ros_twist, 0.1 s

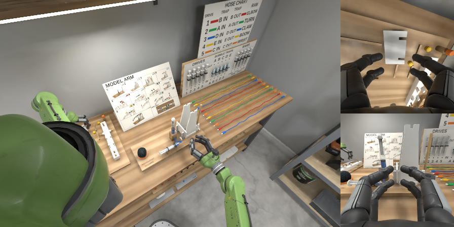R 515 125 103, 48 88 1, 88 -48 0, 13, tips 19 -15 146, 18 15 146, -18 15 147, -18 -15 147. L 295 726 56, 16 -8 -98, 93 -32 18, 60, tips 18 38 139, 18 -38 139, -18 -38 139, -18 38 139. Base. Head 29 49. Camera 101 41 771, 58 32 -75, 48 -88 0

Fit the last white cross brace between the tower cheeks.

right_twist: {linear: {x: 0.000, y: 0.000, z: 0.000}, angular: {x: 0.00, y: 0.00, z: 0.00}}
right_gripper: {position: 0.013}
right_thumb: {thumb_x: 0.000, thumb_y: 0.000, thumb_z: 0.000}
right_index: {index_x: 0.000, index_y: 0.000, index_z: 0.000}
right_middle: {middle_x: 0.000, middle_y: 0.000, middle_z: 0.000}
right_ring: {ring_x: 0.000, ring_y: 0.000, ring_z: 0.000}
left_twist: {linear: {x: -0.004, y: -0.002, z: -0.102}, angular: {x: 0.04, y: -0.08, z: 0.00}}
left_gripper: {position: 0.060}
left_thumb: {thumb_x: 0.000, thumb_y: 0.000, thumb_z: 0.000}
left_index: {index_x: 0.000, index_y: 0.000, index_z: 0.000}
left_middle: {middle_x: 0.000, middle_y: 0.000, middle_z: 0.000}
left_ring: {ring_x: 0.000, ring_y: 0.000, ring_z: 0.000}
cmd_vel: {linear: {x: 0.000, y: 0.000}, angular: {z: 0.00}}
head: {pan: 0.00, tilt: 0.00}
